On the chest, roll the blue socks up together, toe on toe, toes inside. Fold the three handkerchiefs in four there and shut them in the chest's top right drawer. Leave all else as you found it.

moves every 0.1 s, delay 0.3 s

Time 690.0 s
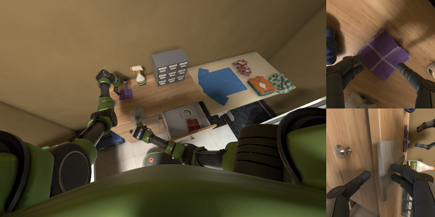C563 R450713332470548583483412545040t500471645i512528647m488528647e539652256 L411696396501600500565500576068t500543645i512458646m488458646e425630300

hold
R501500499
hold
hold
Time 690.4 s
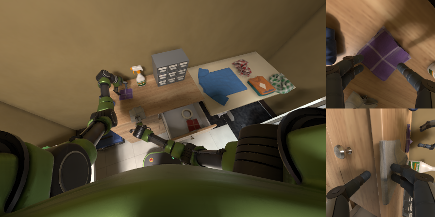C563 R449715333470549582483413546040t500471645i512528647m488528647e538652257 L411696396501600500565500576068t500543645i512458646m488458646e425630300

hold
R501500499
hold
R501501499
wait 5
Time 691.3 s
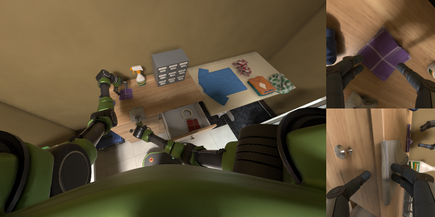C563 R449715333470549582483413546040t500471645i512528647m488528647e538652257 L411696396501600500565500576068t500543645i512458646m488458646e425630300

R502500498
R502500496
R503500495
R503500494m500499500
R503500493
R503500493i500498499
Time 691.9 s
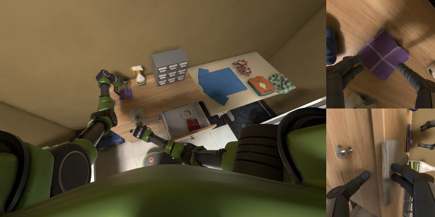C563 R449715333470549582483413546040t500471645i512529647m488529647e538652257 L411696396501600500565500576068t500543645i512458646m488458646e425630300

R503500493m500498500
hold
R502500496
hold
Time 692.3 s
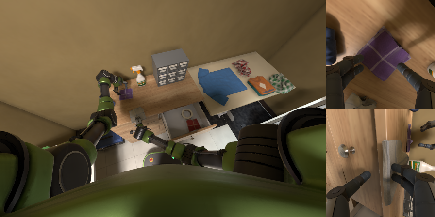C563 R450715331470549582483413546041t500471645i512529647m488529647e539652256 L411696396501600500565500576068t500543645i512458646m488458646e425630300

Ri500497500m500497500
hold
Rm500497499
Rm500496499
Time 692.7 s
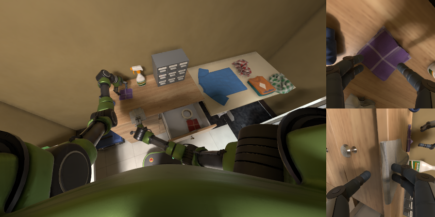C563 R450715330470549582483413546041t500471645i512529646m488529647e540653256 L411696396501600500565500576068t500543645i512458646m488458646e425630300

Rt500505500i500494500m500493499
R501497501502500501500m500494500
R501494502503500502500t500505500
R500493502505500503500t500505500i500494500m500494500
R500493501506499503500t500505500i500494499m500494499
R500494500506499503500t500505500i500494500m500494500
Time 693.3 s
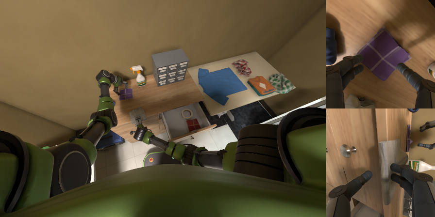C563 R450715330470548583483412545034t500475645i512527647m488527647e540653256 L411696396501600500565500576068t500543645i512458646m488458646e425630300

R500495500506500502500t500505500i500495500m500494500
R500496500506500502500t500505500i500495500m500495500
R500496500506500502500t500505500i500495500m500494500
R501496500505500502500t500505500i500495500m500494500
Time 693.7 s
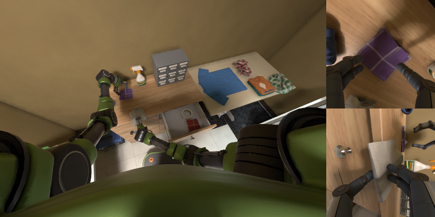C563 R450713331468542585486409540022t500481645i512520647m488520647e541653255 L411696396501600500565500576068t500543645i512458646m488458646e425630300

R501496499504500502500t500505500i500495500m500495500
R501496499t500505500i500495500m500494500
Rt500505500i500495500m500494500
R501497499t500505500i500495500m500494500
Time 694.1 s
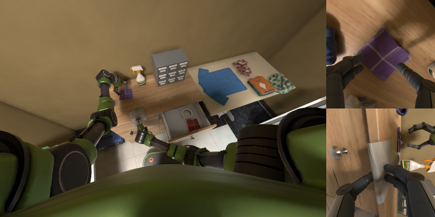C563 R450712331468536587488407534010t500487645i512514647m488513647e542653254 L411696396501600500565500576068t500543645i512458646m488458646e425630300

R501497500t500506500i500494500m500494500
R501497500t500507500i500494500m500492499
Rt500508499i500494500m500491499
Rt500509498i500492499m500492498 L501499499
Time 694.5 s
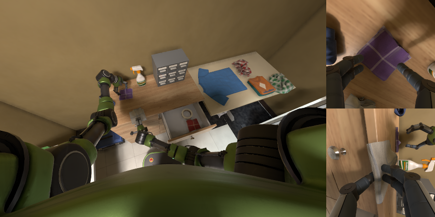C563 R450711331467535588488406533002t500490646i512509647m488509648e543653254 L411695396501600500565500576068t500543645i512458646m488458646e425630300

Rt500515493i500490495m500488494
Rt500523488i500483492m500481491
Rt500528484i500479489m500476488
hold
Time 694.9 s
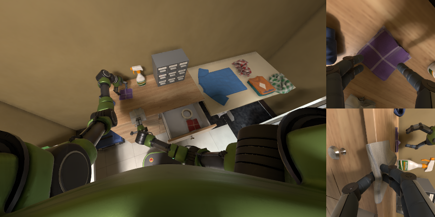C563 R450710331467535588488406533000t500490648i512506649m488508649e543653254 L411695396501600500565500576068t500543645i512458646m488458646e425630301

hold
R500499501
R500491501497500499500
R500481502494500498500
R500471503490501496500
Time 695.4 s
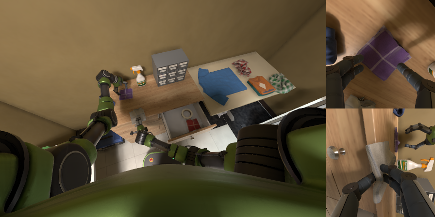C563 R450710331467535588488406533000t500492647i512506648m488507649e543653254 L411695396501600500565500576068t500543645i512458646m488458646e425630301

R500465505488501495500
R500461507486501495500
R501460509484501495500
R501459512484502495500
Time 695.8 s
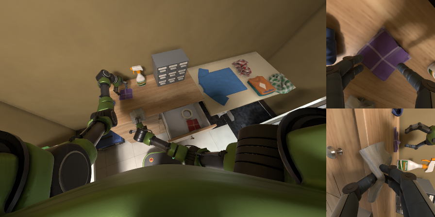C563 R450704331469541586486409539000t500493646i512506648m488505648e543653254 L411696396501600500565500576068t500543645i512458646m488458646e425630300

R503459512484502494500
R505460511486503495500
R508462510487503495500
R511465509489504496500
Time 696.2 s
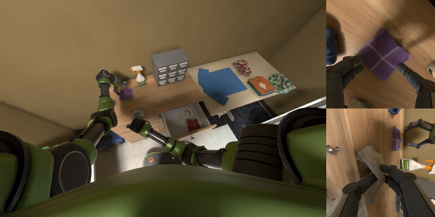C563 R450693334473557578482418554000t500493646i512506648m488505648e538652257 L411695396501600500565500576068t500543645i512458646m488458646e425631300

R512469508490504497500
R509478505493503498500
hold
R503495500
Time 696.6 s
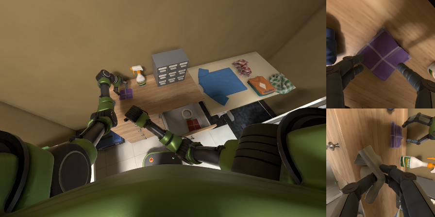C563 R453681337478568569480427565000t500493646i512506648m488505648e532650263 L411696395501600500565500576068t500543645i512458646m488458646e425631300

hold
hold
hold
hold
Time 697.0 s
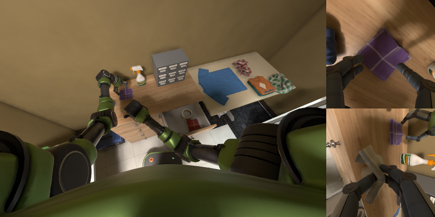C563 R454677338480572566480431569000t500493646i512506648m488505648e530649266 L411696395501600500565500576068t500543645i512458646m488458646e425631300

hold
hold
hold
R501499499
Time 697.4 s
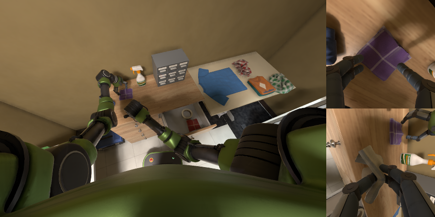C563 R454677339480572567480431569000t500493646i512506648m488505648e530649266 L411696395501600500565500576068t500543645i512458646m488458646e425631300

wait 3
R505493502502500500500 L503492487498498496500t500491500i500508500m500509500
R508487505503501501500 L505485474496496492500t500488500i500512500m500512500
R511482507505502501500 L508480462494494487500t500488500i500512500m500512500
R512480507506502502500 L509478457493493485500t500497500i500502500m500502500
R512481507507502502500 L511480456492492483500t500490498i500507499m500507499
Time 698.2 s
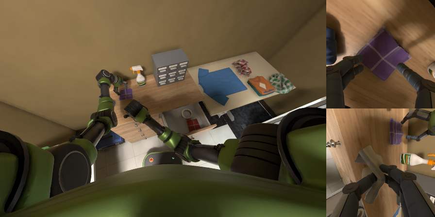C563 R454677339480572567480430569000t500493646i512506648m488505648e530649266 L411695395501600499565500576065t500541645i512459646m488459646e425631300

R512482508507502502500 L511483457491491482500t500498500i500502500m500501500
R511484508506503502500 L513488459490491481500t500490498i500508499m500507499
R510486508 L514491461490491480500t500502501i500501501m500501501
R510488507503502501500 L516494464490491480500t500503501
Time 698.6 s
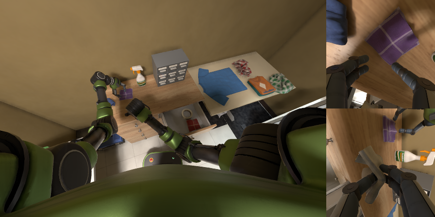C563 R458671341481568571482426565000t500493646i512506648m488505648e531650265 L413689383516598493559496581044t500530645i512469646m488469646e425637291

R509489506503502500500 L517495466491491480500
R508491505503502500500 L519496469491491481500i500499500
R507492504503502500500 L519497472491492481500
R506494504 L519498476492493483500
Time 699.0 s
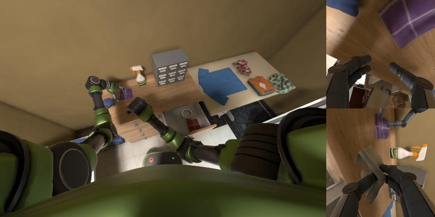C563 R461667344481564575485423562000t500493646i512506648m488505648e533650265 L418686370537592486549493587037t500527645i512473647m488473646e424641284

R505496503502501501500 L518499481493493484500
L513499487495495489500
hold
hold
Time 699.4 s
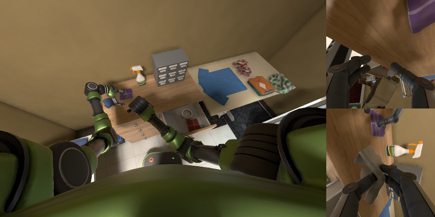C563 R463664346483561577486421560000t500493646i512506648m488505648e533650265 L424685361556581482540493592040t500529646i512472647m488472647e425644278

hold
hold
R501499499
hold
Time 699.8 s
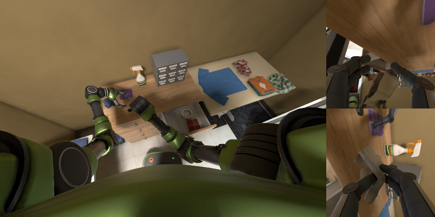C563 R463664347483561578487420559000t500493646i512506648m488505648e533650265 L427685358565574481535493593040t500529646i512472647m488472647e426645276

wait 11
R503499499500505500500 L506500499499499498500t500505500i500495500m500495500
R504499500501510500500 L510500500498498495500
R505499500501515500500 L514502500497497493500
R505499501501518500500 L516502500497497492500
R506499501501520500500m500479489 L518503500497497491500
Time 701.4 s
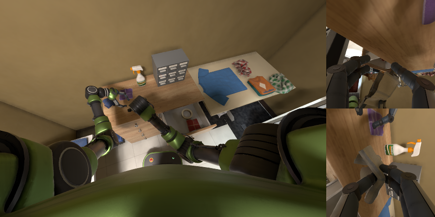C563 R464664347484561578489420559000t500493646i512506648m488505648e533650265 L428685358566573481534493594044t500531646i512470647m488470647e426645276

R507499502501521500500 L519503500497497491500
R507499502501521500500 L520504501496496490500
R508499502501522500500 L520504501496496490500
R508499502501522500500 L521505502496496489500
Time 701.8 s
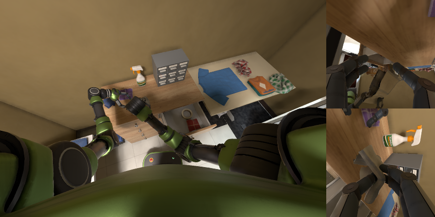C563 R465664347500560580500420560000t500493646i512506648m488505648e531649266 L433686359572566481531494595049t500534646i512467647m488468647e426645276

R508499502500522500500 L521505503496497489500
R508499503500522500500 L521505503497497489500
R508499503500522500500 L520505504497497489500
R509499503500521500500 L519506503497496489500
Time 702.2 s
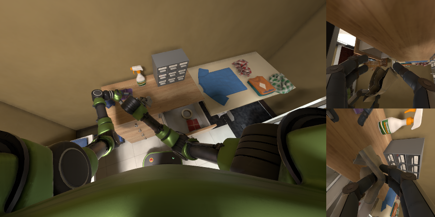C563 R468664348519559578514419557000t500494646i512506648m488505648e527648268 L439687359580557481526495596049t500534646i512467647m488467647e427646275

R509499503500520500500 L518506503497496490500
R508499503500519500500 L518505503497497490500
R507499503500517500500 L517505503497497491500
R505499502501512500500 L512503502
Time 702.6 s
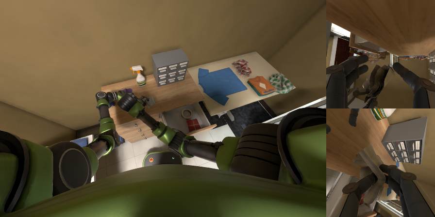C563 R471664349537559572527419553000t500494646i512506648m488505648e522645271 L445689361587546482522495597049t500534646i512467647m488467647e428645276

hold
hold
hold
R501499498500500501500
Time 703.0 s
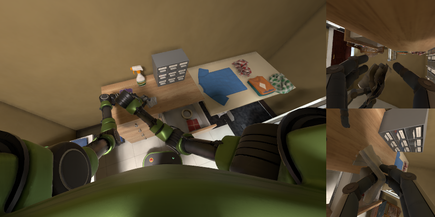C563 R473664350549559564535419547000t500494646i512506648m488505648e519643274 L450690362591538483519497598049t500534646i512467647m488467647e428645277

hold
hold
hold
hold
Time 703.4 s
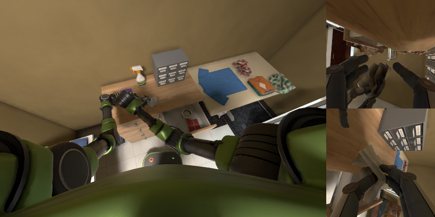C563 R473664350549559564536419546000t500494646i512506648m488505648e518643274 L450690362591537484519497598049t500534646i512467647m488467647e428645277

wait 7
R510504498500501500500 L494496498501501504500t500508500i500492500m500492500
R519509497 L486493497503503508500t500509500i500491500m500491500
R527513495499502500500 L479490497504504512500t500508500m500492500
R530515493499502501500 L476490497504504514500
R532515492499502501500 L476490497505504514500
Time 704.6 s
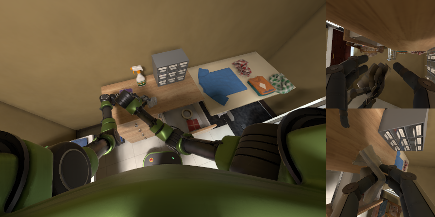C563 R473664350549559564536419546000t500494646i512506648m488505648e519643274 L450690362591538483519497598052t500535646i512466647m488466647e428645277

R533515491499503501500 L477491498505505515500
R534515490497505503500 L477492501505506515500
R536514488496507504500 L478493504506507516500
R539513486494509506500 L479494509506508516500
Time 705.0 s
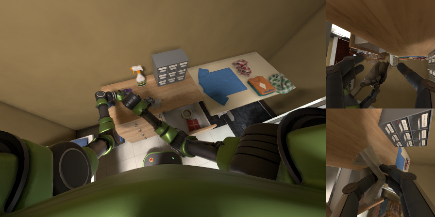C563 R482668349550560562538420546000t500494646i512506648m488505648e525647271 L442688361584550482524495597067t500543646i512459647m488459647e427645277

R540512484493510507500 L480495513506508517500
R541512483493511508500 L480495518506508517500
R541512482493511508500 L480496521506508517500
R539513482493511507500 L480496523507509518500
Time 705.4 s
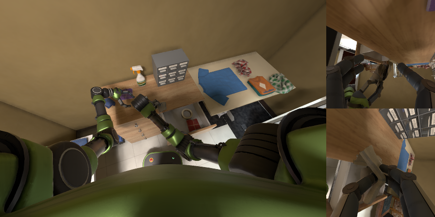C563 R492673345552564557544423547000t500494646i512506648m488505648e533650267 L435686362574565480531494595067t500543646i512459647m488458647e426644279

R537514482492511508500 L481496524507509518500
R534516483492511510500 L482497525508509518500
R532518485491512512500 L482498525508509517500
R530520486491512514500 L482501526508508516500
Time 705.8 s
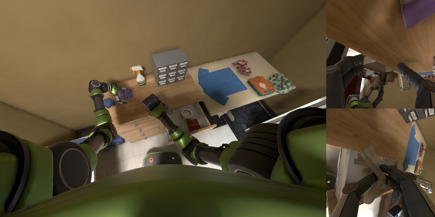C563 R505677340552573546556431547000t500494646i512506648m488505648e542652262 L427685369559578479541494591067t500543646i512459647m488458647e424640285

R528522486491513515500 L483502527508508516500
R525524487491512516500 L484504528509508516500
R523525488491512517500 L485505527509508516500
R519526491491512517500 L486506524509507515500
